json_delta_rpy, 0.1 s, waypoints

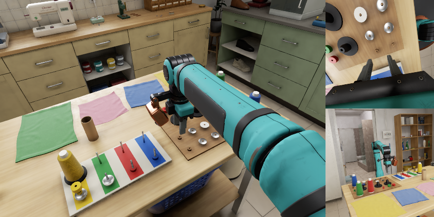R 405 -172 85, 1 1 -100, -91 41 0, 42. Camera 68 211 579, 58 -53 -63, -71 -71 -6

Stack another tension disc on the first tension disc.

{"arm": {"position": {"x": -9.9, "y": -63.1, "z": -24.5}, "rotation": {"roll": -0.8, "pitch": 0.0, "yaw": 0.0}}}
